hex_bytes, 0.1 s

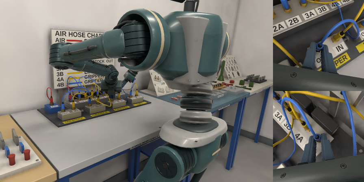R -91 333 1331, -57 82 -8, -16 -1 99, 12. L -124 333 1126, -3 77 64, 100 -1 7, 13. Base. Camera 408, 1 25 97, 100 -6 0

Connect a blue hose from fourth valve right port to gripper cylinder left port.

7EB800813800800800FFF7EE7FA814800800800FFD800800800
